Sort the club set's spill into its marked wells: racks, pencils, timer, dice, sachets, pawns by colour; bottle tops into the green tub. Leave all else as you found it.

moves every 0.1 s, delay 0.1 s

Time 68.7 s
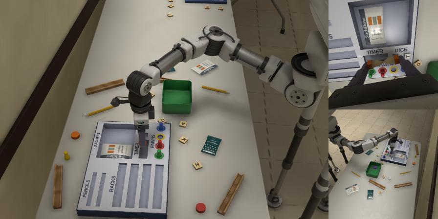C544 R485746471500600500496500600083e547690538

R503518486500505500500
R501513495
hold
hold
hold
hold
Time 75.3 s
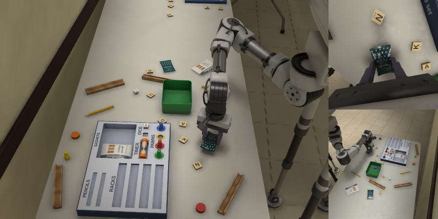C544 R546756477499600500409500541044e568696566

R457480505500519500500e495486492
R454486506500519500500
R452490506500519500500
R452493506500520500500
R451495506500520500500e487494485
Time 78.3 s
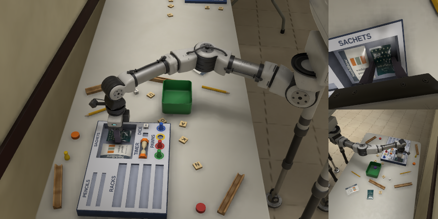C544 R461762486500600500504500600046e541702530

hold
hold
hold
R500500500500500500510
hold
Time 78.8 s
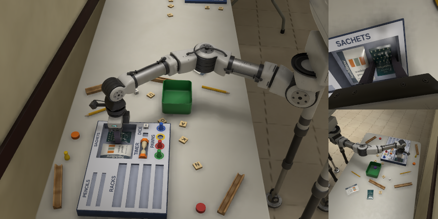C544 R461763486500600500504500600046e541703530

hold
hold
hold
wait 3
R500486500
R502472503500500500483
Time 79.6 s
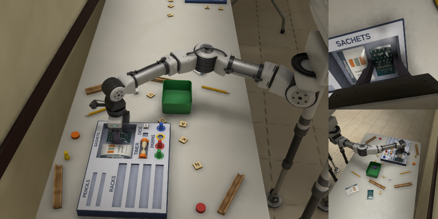C544 R462763486500600500504500600056e541703530

R508468517500501500500e511481516
R516476534500502500500e519482532
R521485547500504500500e525486542
R524491551499505500500e527492544
R524496552500505499500e529495541
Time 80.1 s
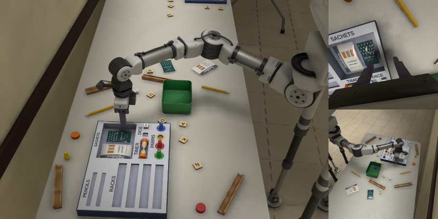C544 R468751501499600500508500600056e547695541

R524497552500504499500e530497538
R524498551500504499500e530496534
R524499552500504500500
R524500552500505500500
R525501552500505500500
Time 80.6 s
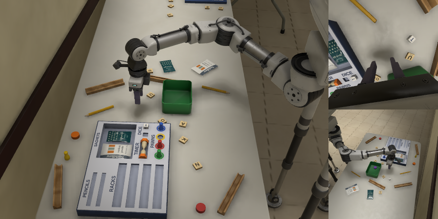C544 R480750527499600500515500599039e563693560

R524502552500504499500e533500525
R524502552500504499500e533498522
R524502551500505500500e532498520
R524504551500505500500e530500518
R523506549500504500500
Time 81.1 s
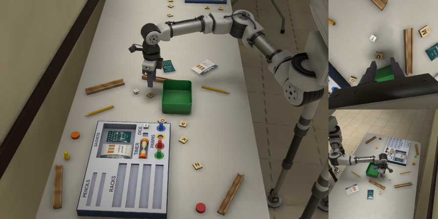C544 R492751554499600500523500597039e579694573

R521509546500504499500
R516511534
R510513522
R505509509
hold
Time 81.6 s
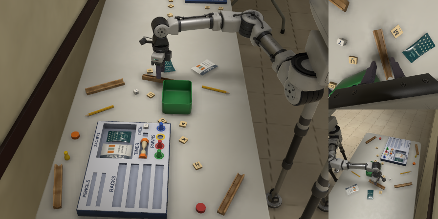C544 R500756572500600500528500596039e590697580

R500500500
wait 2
R499507500
R500513500
R500516500e501506501
R500513500e502504501
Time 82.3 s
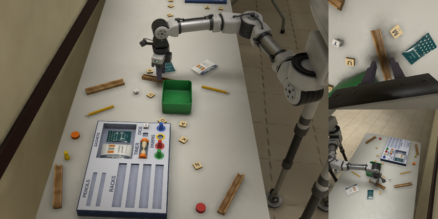C544 R500759572500600500527500596039e590699580

R500508500e500501500
R500505500
hold
hold
R500500500500500500461
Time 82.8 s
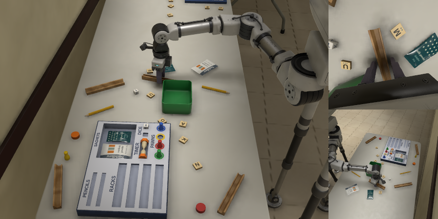C544 R500763572500600500527500596039e590700580

hold
hold
hold
hold
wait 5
R500484499
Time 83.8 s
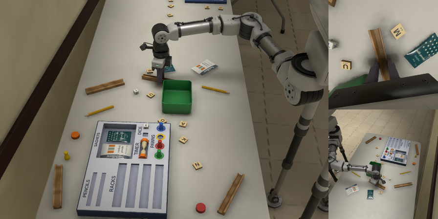C544 R500763572500600500527500596024e590700580

R500468496500498500500
R499456487500491501500
R499456475500484500500e497478494
R499463461500480500500e493477492
R499472451500479500500
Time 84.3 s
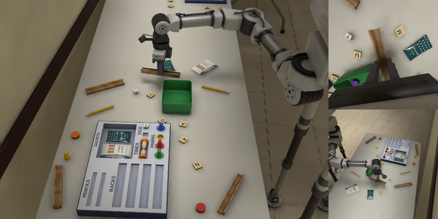C544 R500748567499600500516500599024e590693579

R499481446500480500500
R499486443500480500500e484492490
R499491442500480499500e483493489
R499493442500480500500e480496488
R499495442500480500500e478499487
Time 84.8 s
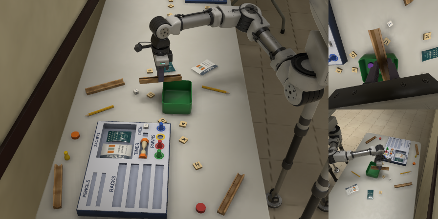C544 R500738540500600500481499598024e584687574

R499496442500480500500e476497484
R498497442499480500500e474498482
R498498442499480500500e473499480
R499499442500480500500e471500477
R499500442500480500500e471500475
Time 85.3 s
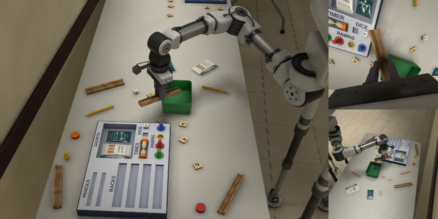C544 R499736510500600500448500585024e571686566

R499501442500479500500e471501473
R499502442499479500500e471501470
R499502442500480500500e471502467
R498502442500480500500e471503464
R498503442500480500500e472504462
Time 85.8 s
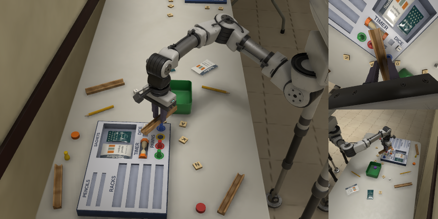C544 R499736481500600500421500561024e557686551

R499504442499480500500e474504460
R499505442499480500500e477505459
R499507442500480500500e478507456
R499509443500480500500e480507454
R499512444500480501500e482509453
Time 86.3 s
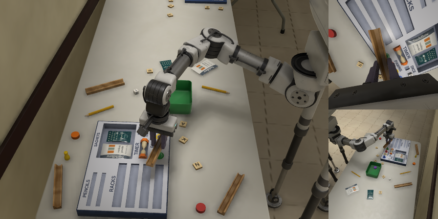C544 R499739451500600500404500529024e544689530

R499519449499483501500e486512459
R499526457499487500500e488515463
R499528473e493513478
R500524488500498500500e496513491
R499514497500500501500e498509498
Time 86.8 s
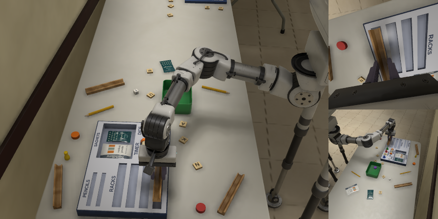C544 R499749428501600500400501504024e537695510

Re500503501
hold
R500499501
hold
hold
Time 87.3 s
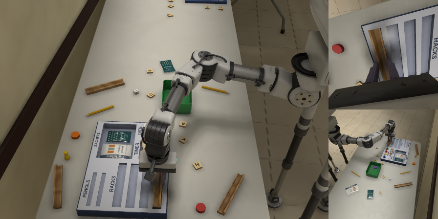C544 R499753427500600500400500504024e537697510

hold
R500502500
R500505501
R500506501
R500505501
R500506500
R500507500
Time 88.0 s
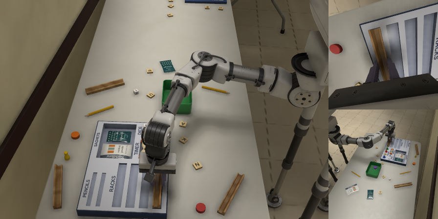C544 R499755427500600500400500504024e537698510

hold
hold
hold
R501500500500500500510
R501500500500500500507
hold
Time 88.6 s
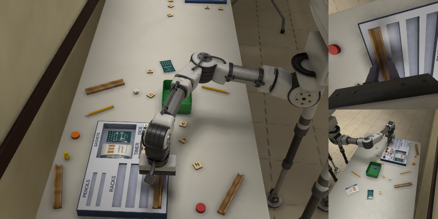C544 R499756427500600500400500504024e536699510

hold
hold
hold
hold
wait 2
R503486499500501500500
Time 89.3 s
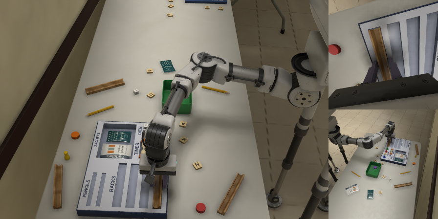C544 R499756427500600500400500504031e536699510

R509474499500502500508
R526471498500506500500e505481508
R543480498500510500500e506481512
R554490497500513500500e506485514
R557497497500513500500e505490511
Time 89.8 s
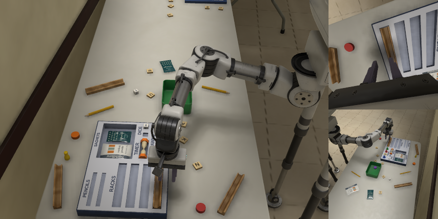C544 R509747427499600500401499512038e538692513

R558501497500513499500e504492508
R558504497500513499500e503492505
R558507497500514499500e502493501
R557509497500513500500e501494497
R555513497500513500500e500496494
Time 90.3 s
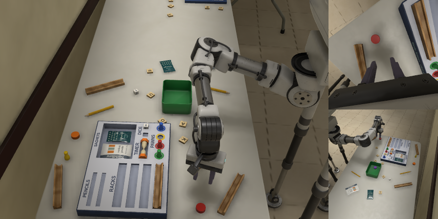C544 R538747426499600500406499534039e540688517

R549516497500512499500e499497491
R535519498500508499500
R520518498
R509512499500501499500
hold
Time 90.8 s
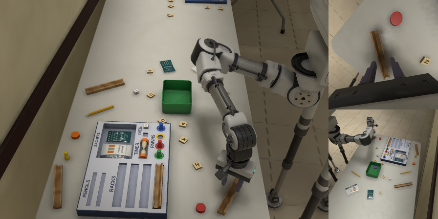C544 R559755425499600500413499549039e539687513

hold
hold
hold
R500507500
R500514500
R500517500
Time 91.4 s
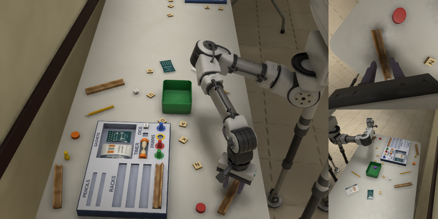C544 R559758425500600500413500549039e539688513

R500513500
R501508499
R500504499
R500502500
hold
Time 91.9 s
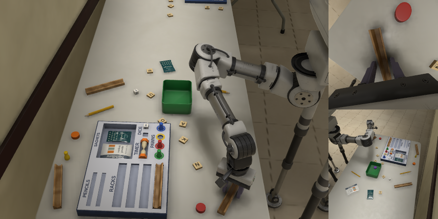C544 R559763424500600500413500549039e538691512

hold
R500500500500501501461
hold
R500500500500500500500
hold
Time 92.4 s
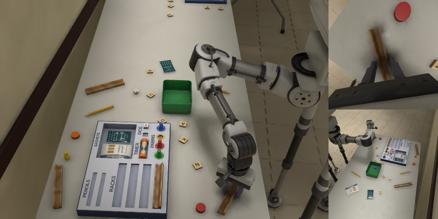C544 R560763425499600500413499550033e538691512

hold
hold
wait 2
R496486500500499500500e503491502
R490473500500497500500e505485504
R475468501500494500500
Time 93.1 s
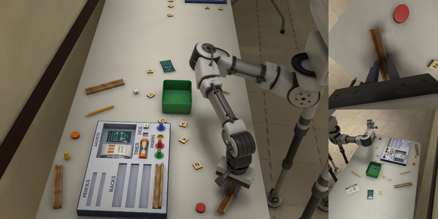C544 R558760425500600500413500549024e538690512

R460473503500491500500
R449481504500489500500
R445487503500489500500e500504505
R444492503500489500500e499504500
R443494503500489500500e498505497
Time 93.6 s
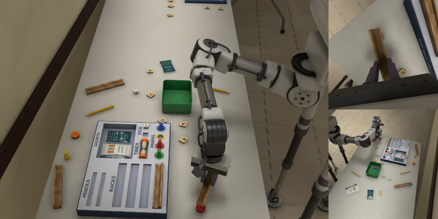C544 R536749425500600500406500534024e540689516

R443496503500489501500e497507495
R443497503500489501500e497507493
R444499503500489501500e496507488
R444501503500489501500e495509484
R445505503500489501500e495509482
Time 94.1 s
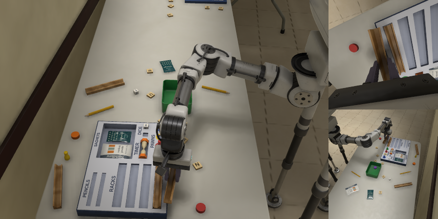C544 R507747427500600500401500515024e538692513

R450508502500490501500e495510480
R464511502500494501500e496508484
R480514501
R492511500
hold
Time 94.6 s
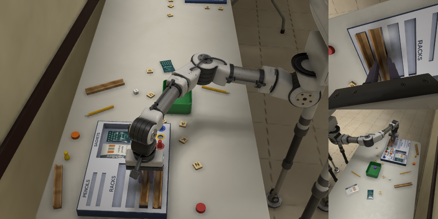C544 R489752428500600500400500504024e536697505

hold
hold
hold
R500502499
R500504499
R500505500
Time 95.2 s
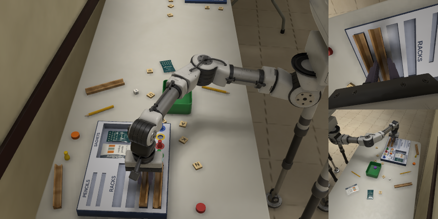C544 R489753427500600500400500504024e536698505

R501505500
R501506500
R500507500
hold
R500502500
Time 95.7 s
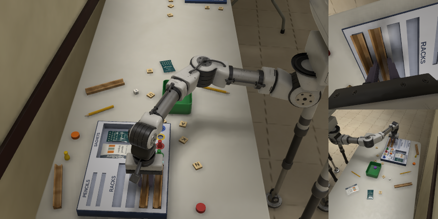C544 R489756427500600500400500504024e536699505

R500500500
hold
hold
R500500500500500500510
R500500500500500500507
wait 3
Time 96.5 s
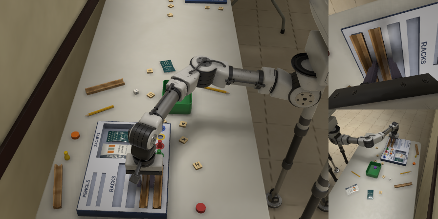C544 R489756428500600500400500504034e536700505

hold
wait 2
R502486499
R508473497500500500515
R524470490e503482501
R540480484e503484502
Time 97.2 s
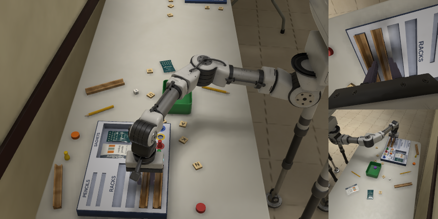C544 R490751427500600500400500504031e536697505

R550491480e503489504
R553499479e501494499
R554505479e500498497
R553509479e499501493
R550515480e499502491
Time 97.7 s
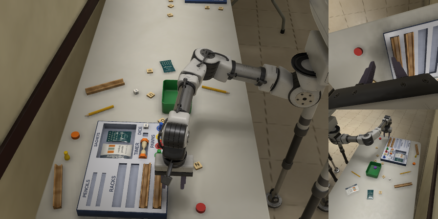C544 R514747418499600500400499504046e537692506

R544519482e498505488
R531521488e498507491
R517519493
R506512497
R502505499
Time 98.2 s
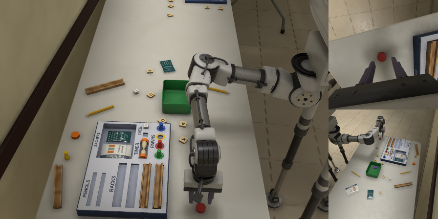C544 R533756411499600500400499504046e536695502

hold
hold
hold
R500508500
R501515500500500500497
R501518499
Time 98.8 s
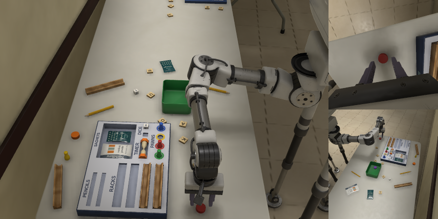C544 R533758411500600500400500504046e536696501

R500514499
R500510500500500500497
R500506501
R500502500
hold
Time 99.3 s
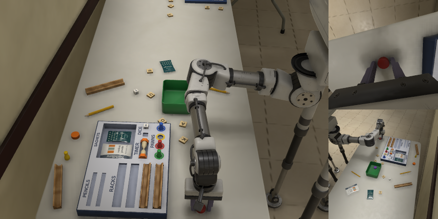C544 R533764410500600500400500504040e535700501

R500500500500500500497
hold
R500500500500500500497
hold
R500500500500500500497
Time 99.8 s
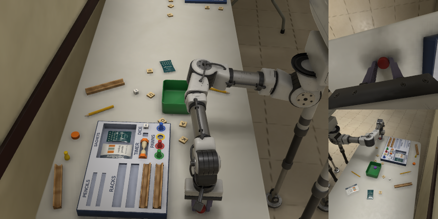C544 R533765410500600500400500504034e535700501

hold
R500500500500500500497
hold
R500500500500500500497
hold
R500500500500500500497
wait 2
R500485502e502488504
R499471507
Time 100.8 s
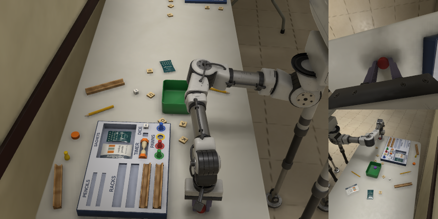C544 R533764410500600500400500504030e535700501

R497465522
R495470538
R494476549e511486549
R494482553e514489551
R494488555e516495552
